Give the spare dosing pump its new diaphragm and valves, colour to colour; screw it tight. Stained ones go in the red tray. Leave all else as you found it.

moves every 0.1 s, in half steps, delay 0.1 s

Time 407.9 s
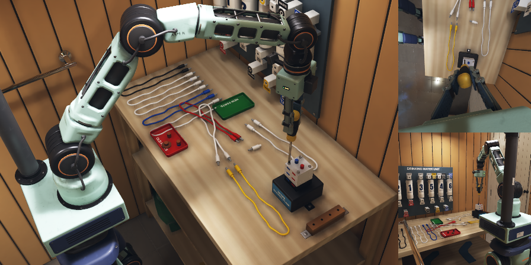C545 R541720477499600500566500575028e456634465

R503506501500612500500
R503506501500614500500
R503506501500612500500
R501506502499610498500
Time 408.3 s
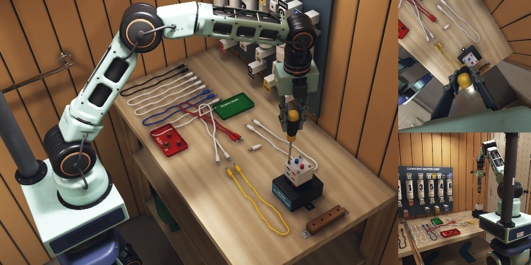C545 R541720477499600500600501490028e455636471

R501506502499612498500
R503506501500606500500
R503506501500566500500
hold
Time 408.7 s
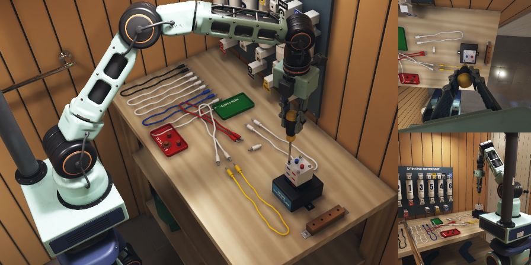C545 R542720477500600500571500429028e455637475

hold
hold
R502480499
R506458504
